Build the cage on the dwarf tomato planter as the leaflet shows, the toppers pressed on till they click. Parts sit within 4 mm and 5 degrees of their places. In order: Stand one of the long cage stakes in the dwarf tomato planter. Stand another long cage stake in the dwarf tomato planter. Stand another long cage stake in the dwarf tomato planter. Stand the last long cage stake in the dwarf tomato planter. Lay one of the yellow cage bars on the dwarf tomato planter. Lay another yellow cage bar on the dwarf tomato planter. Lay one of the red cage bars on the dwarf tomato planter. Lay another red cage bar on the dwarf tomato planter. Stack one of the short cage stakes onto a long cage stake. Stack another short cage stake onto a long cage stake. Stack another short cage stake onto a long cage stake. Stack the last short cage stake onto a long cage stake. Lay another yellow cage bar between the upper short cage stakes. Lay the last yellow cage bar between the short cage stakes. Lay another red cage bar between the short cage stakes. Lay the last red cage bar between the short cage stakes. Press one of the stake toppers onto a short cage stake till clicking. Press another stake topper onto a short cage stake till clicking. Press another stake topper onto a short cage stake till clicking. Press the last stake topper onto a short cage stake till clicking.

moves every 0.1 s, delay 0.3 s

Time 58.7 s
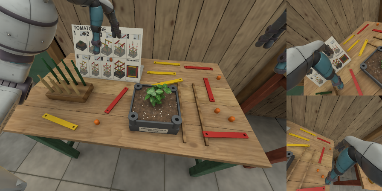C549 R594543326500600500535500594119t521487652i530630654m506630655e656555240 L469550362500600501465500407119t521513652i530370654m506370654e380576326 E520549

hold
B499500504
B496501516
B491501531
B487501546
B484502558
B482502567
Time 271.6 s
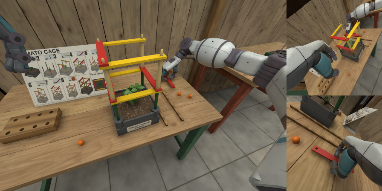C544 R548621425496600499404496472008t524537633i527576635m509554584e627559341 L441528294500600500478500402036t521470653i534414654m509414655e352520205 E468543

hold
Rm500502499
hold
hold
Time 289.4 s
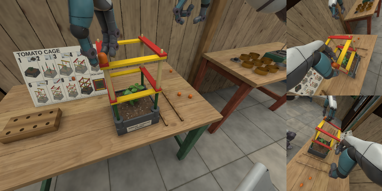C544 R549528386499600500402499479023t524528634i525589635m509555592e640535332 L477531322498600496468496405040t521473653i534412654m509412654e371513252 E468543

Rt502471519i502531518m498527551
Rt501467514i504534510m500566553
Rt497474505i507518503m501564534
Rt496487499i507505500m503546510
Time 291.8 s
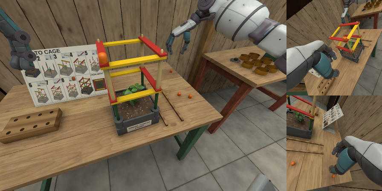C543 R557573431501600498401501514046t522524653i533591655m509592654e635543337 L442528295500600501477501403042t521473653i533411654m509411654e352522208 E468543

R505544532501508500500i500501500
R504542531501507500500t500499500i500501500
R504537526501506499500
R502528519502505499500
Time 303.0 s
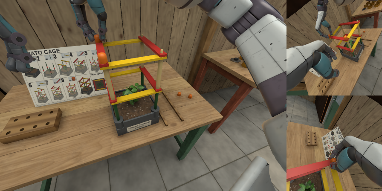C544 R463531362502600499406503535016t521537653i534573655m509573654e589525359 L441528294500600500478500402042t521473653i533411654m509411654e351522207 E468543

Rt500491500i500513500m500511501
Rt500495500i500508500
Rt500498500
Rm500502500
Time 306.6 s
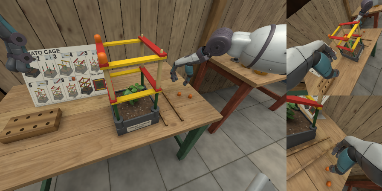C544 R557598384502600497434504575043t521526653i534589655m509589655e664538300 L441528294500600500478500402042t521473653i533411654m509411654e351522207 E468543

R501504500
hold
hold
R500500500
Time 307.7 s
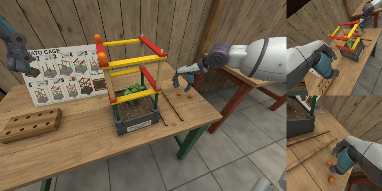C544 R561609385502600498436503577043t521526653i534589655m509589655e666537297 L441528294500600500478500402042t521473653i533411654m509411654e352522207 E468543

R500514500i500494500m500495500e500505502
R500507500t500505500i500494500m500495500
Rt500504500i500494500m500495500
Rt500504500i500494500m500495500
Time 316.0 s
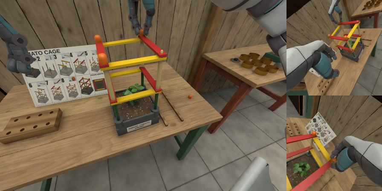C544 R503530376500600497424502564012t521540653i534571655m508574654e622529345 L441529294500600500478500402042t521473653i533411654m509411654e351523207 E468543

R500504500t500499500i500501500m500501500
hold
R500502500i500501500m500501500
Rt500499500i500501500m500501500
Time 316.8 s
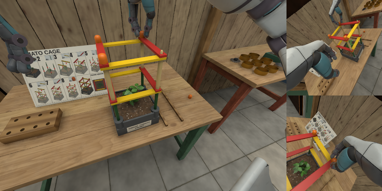C544 R503532376500600497424503564016t521538653i534572655m508575654e623530345 L441529294500600500478500402042t521473653i533411654m509411654e351523207 E468543

Rt500494500m500507500
Rt500498500
R500498500
R500487500
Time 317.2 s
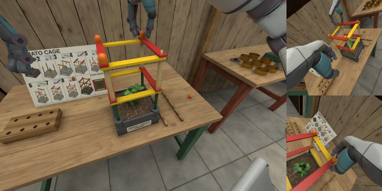C544 R503532376500600496424503564037t521528653i534586655m508586654e623530345 L441529294500600500478500402042t521473653i533411654m509411654e351523207 E468543

R502475500i499500500e494489502
R513469501500499500500e500488498
R527472501501498499500e511493492
R540492502501497500500e525503483
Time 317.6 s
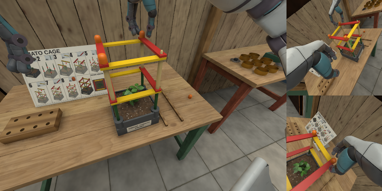C544 R503530376500600497424502564043t521526653i534589655m509589654e622529345 L441529294500600500478500402042t521473653i533411654m509411654e351523206 E468543

R545516503500497500500e539513474
R542535503499497500500
R536542503
R532546502500498499500
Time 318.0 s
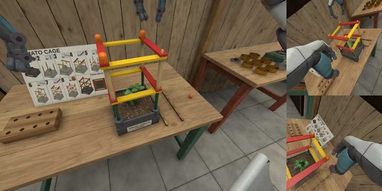C544 R513520376501600498422502562043t521526653i533590655m509589654e627526342 L441528294500600500478500402042t521473653i533411654m509411654e352522207 E468543

R531546501500498499500
R532546501500498500500
R532545501500498500500
R532545501500497500500
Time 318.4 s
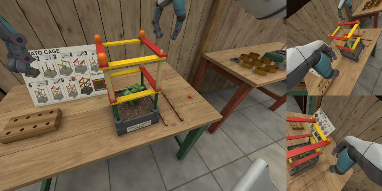C544 R529537378501600498420502560043t521526653i533590655m509589654e644534328 L441528294500600500478500402042t521473653i533411654m509411654e351523206 E468543

R532545502
R532546502500498500500e523504466
R532545501500498500500
R532545501500498500500
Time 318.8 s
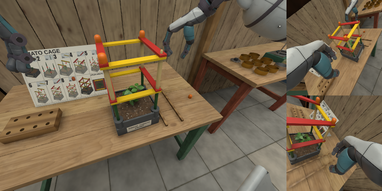C544 R543557378502600498418502557043t521526653i533590655m509589654e657538313 L441528294500600500478500402042t521473653i533411654m509411654e351523207 E468543

R532546501500498500500
R532545502500498500500
R532545502500498500500e510499477
R531545501500497500500e508503481
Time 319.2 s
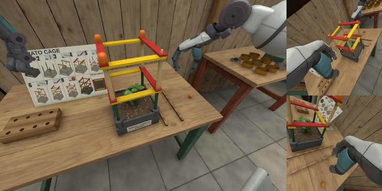C544 R556576379502600498416502554043t521526653i533590655m509589654e665538298 L441528294500600500478500402042t521473653i533411654m509411654e351522207 E468543

R530543501
R523535501500499500500
R515527500500499499500
R507514501
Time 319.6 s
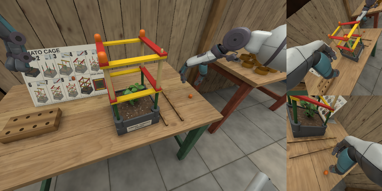C544 R570596380502600498414503551043t521526653i533589655m509589654e670538288 L441528294500600500478500402042t521473653i533411654m509411654e352522207 E468543

R502504500
hold
hold
hold
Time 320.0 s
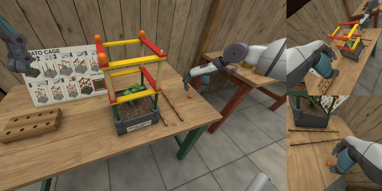C544 R577608380502600498413503550043t521526653i533589655m509589654e671537285 L441528294500600500478500402042t521473653i533411654m509411654e351523207 E468543

hold
R499508500
R499516500
R500522500500500501500
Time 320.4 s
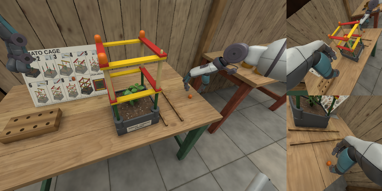C544 R577608380502600498413503550043t521526653i533589655m509589654e671537285 L441528294500600500478500402042t521473653i533411654m509411654e351523207 E468543

R500524500t500502500i500498500m501499500
R500521500t500505500i500494500m501496500
R500515500
Rt500504500i500494500m500495500
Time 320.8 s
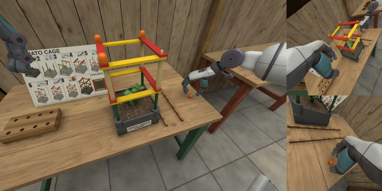C544 R577615380502600498413502550043t521526653i533589655m509589654e671537286 L441528294500600500478500402042t521473653i533411654m509411654e351523207 E468543

R501502500t500504500i500494500m500495500
Rt500504500i500494500m500495500
R500500500t500504500i500494500m500495500
Rt500504500i500494500m500495500
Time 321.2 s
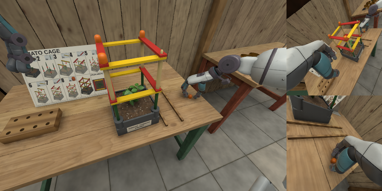C544 R577620380501600498413502550032t522531653i533583655m509584654e670537288 L441528294500600500478500402042t521473653i533411654m509411654e351523207 E468543

Rt500504500i500494500m500495500
Rt500504500i500494500m500495500
R500498500t500505500i500494500m500495500
R500490500t499500500i500499499m500495500e501502497
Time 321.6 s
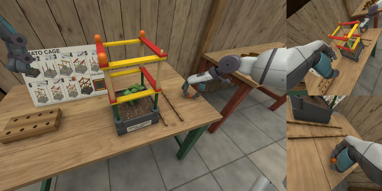C544 R577620380501600498414502550020t522536653i533575655m509578654e670537288 L441528294500600500478500402042t521473653i533411654m509411654e351523207 E468543

R500480500t500502500i500497499m500499500e502502495
R500474500t501507498i499496498m499499499e503502493
R500474500t501512497i499494499m499498498
R500485500
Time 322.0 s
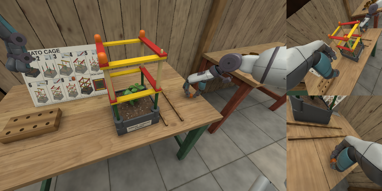C544 R577617380501600498413502550015t521537654i534571655m509573655e670537287 L441528294500600500478500402042t521473653i533411654m509411654e352522206 E468543

Ri499494498m500496498
hold
Ri499494498
hold
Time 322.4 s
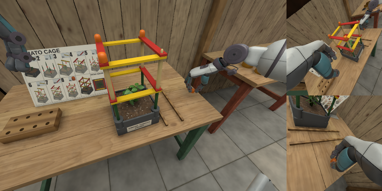C544 R577608380501600498413502550013t521539653i534571655m509574654e671537285 L441528294500600500478500402042t521473653i533411654m509411654e352522207 E468543

hold
R494489496
R487477491
R480466486
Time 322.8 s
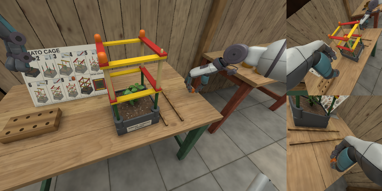C544 R577609380501600498413502550012t521539653i534570655m509574654e671537285 L441528294500600500478500402042t521473653i533411654m509411654e352522207 E468543

R476459483
R474455481t502510498i498494498e499501503
R474455481t503512497i498493497m500495498e498503506
R475455482e496505511
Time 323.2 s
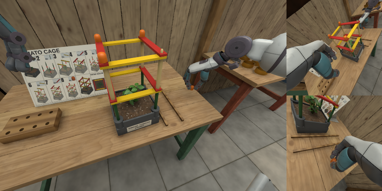C544 R571598376502600498413502550012t521539653i534570655m509574654e671536285 L441528294500600500478500402042t521473653i533411654m509411654e352522207 E468543

R474455482
R473455482
R474456481
R473456481
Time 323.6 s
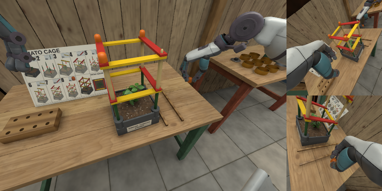C544 R560578367502600499413502550012t521539653i534570655m509573654e670538287 L441528294500600500478500402042t521473653i533411654m509411654e351523207 E468543

R473456481
R473456481
R473456482
R473456481
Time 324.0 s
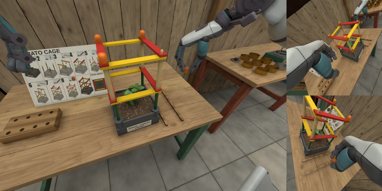C544 R548559359502600499413502550012t521539653i534571655m509573654e667537296 L441528294500600500478500402042t521473653i533411654m509411654e351523207 E468543

R473456481
R471457480
R470459479499500500500e464487541
R467465476e461483540
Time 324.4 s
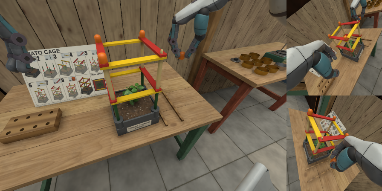C544 R537540350502600499413502550012t521539653i534571655m509573654e658536310 L441528294500600500478500402042t521473653i533411654m509411654e351522207 E468543

R466472475e462483536
R473488480e473488524
R483502488
R493506494
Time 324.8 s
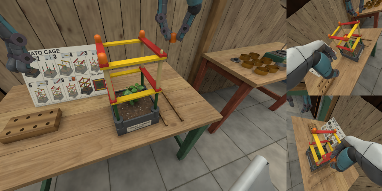C544 R524524341502600498413503550012t521539653i534571655m509573654e644531328 L441528294500600500478500402042t521473653i533411654m509411654e351522207 E468543

hold
hold
hold
hold
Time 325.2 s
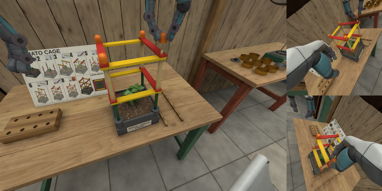C544 R517524336502600498413503550012t521539653i534571655m509573654e636528335 L441529294500600500478500402042t521473653i533411654m509411654e351523207 E468543

R500506501
R500512502
R501514501
R501512500
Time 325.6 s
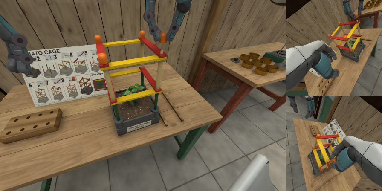C544 R517524336502600498413503550012t521539653i534571655m509573654e636528335 L441529294500600500478500402042t521473653i533411654m509411654e352523207 E468543

R500509500
R499507500
hold
R500502500
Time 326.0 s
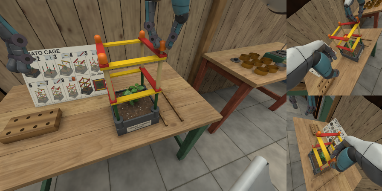C544 R517529337502600498413503550012t521539653i534571655m509573654e638530333 L441529294500600500478500402042t521473653i533411654m509411654e351523206 E468543

hold
hold
hold
R500502500500500499500
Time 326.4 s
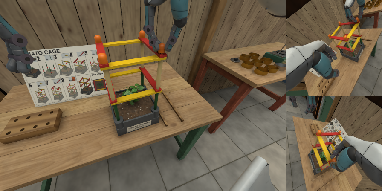C544 R517531337502600498413503550012t521539653i534571655m509573654e639531333 L441529294500600500478500402042t521473653i533411654m509411654e351523207 E468543

R500504500
R500505500
R500505500
R500505500
R500504500500500500500
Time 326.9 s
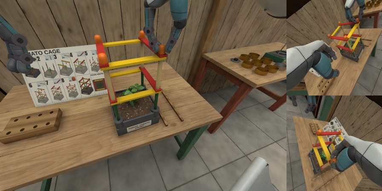C544 R517532337503600498413504550012t521539653i534570655m509573654e639531333 L441529294500600500478500402042t521473653i533411654m509411654e351523207 E468543

hold
hold
R501502501
R501499501
R500496500
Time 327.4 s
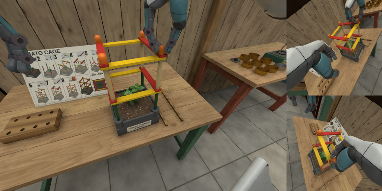C544 R517532337502600498413503550012t521539653i534570654m509573653e639531333 L441529294500600500478500402042t521473653i533411654m509411654e351523207 E468543

R500494500
hold
hold
hold
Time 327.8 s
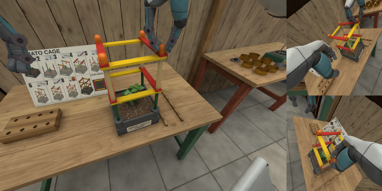C544 R517531336503600498413503550012t522539653i534570655m509573654e639531333 L441529294500600500478500402042t521473653i533411654m509411654e351523206 E468543

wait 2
R500501500
R500504500t501509497i499495498m500497499
R500505500t500503500i500498500m500499500
R500504499t500499500i500501500m500501500
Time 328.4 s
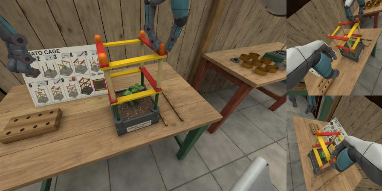C544 R517530337503600498413503550012t522539653i534570655m509573654e638531333 L441529294500600500478500402042t521473653i533411654m509411654e351523207 E468543

R500502499
R500502500t500499500i500501500m500501500
Ri500501500m500502500
Rt500497500i500503500m500504500
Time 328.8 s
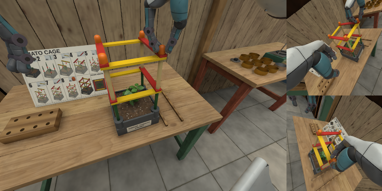C544 R517532336502600498413503550014t521538654i534571655m509574654e639531333 L441529294500600500478500402042t521473653i533411654m509411654e351523207 E468543

Rt500494499i500510499m500508500
Rt500491499i500514499m500510500
Rt500490500i500514500m500511501
Rt500494500
